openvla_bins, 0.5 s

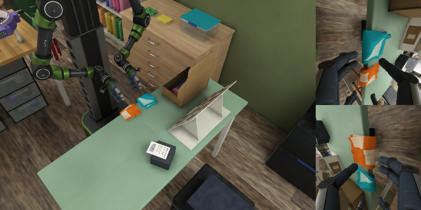R -247 -38 1523, 51 81 29, -53 3 85, 45, tips 0 -32 146, 12 31 147, -12 30 147. L -138 -118 1590, 40 89 21, 52 -3 -85, 45, tips 0 32 146, 12 -31 147, -12 -30 147. Base. Camera 1204, 2 -64 -77

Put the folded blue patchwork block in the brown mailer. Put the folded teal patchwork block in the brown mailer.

128 146 147 89 156 104 104 128 127 128 128 129 128 128 130 128 129 145 147 89 156 103 103 128 129 128 128 127 128 128 127 128 128 128 128
